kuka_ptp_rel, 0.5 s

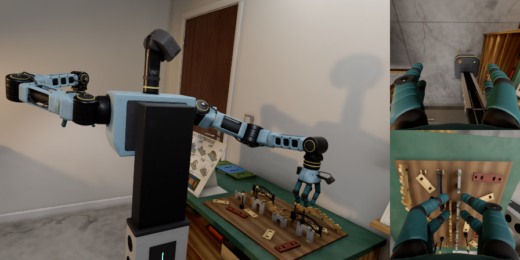R joints 134 119 35 72 114 97 -93, -355 -500 154, 0 0 -100, -7 100 0, 20, tips 19 -18 131, 19 18 131, -19 17 131, -19 -17 131. L joints 106 53 -92 106 -77 98 -36, 447 208 310, 0 0 -100, 0 -100 0, 112, tips 19 66 131, 19 -66 131, -19 -66 131, -19 66 131. Torso joints 803. Base. Camera -946 387 567, 84 -51 -18, -50 -86 9

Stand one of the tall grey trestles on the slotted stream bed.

R: PTP_REL {A1 0.26, A2 5.47, A3 2.85, A4 -8.06, A5 1.90, A6 -6.19, A7 3.73}
R: GRIP(20.1)
L: PTP_REL {A1 0.05, A2 0.05, A3 0.03, A4 0.17, A5 0.03, A6 0.03, A7 0.13}
SET_base({forward -0.3, left 0.0, turn_left -0.01})
